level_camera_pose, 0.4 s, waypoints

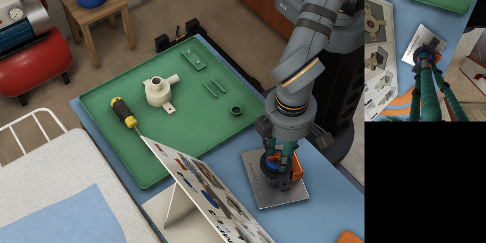R 165 944 566, 0 100 0, 5 0 100, 34. Base. Camera 1862, -5 81 58, 100 6 0
R541736391500600500505500600034 B500500500

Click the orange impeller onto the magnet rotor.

R541736391500600500506500600050
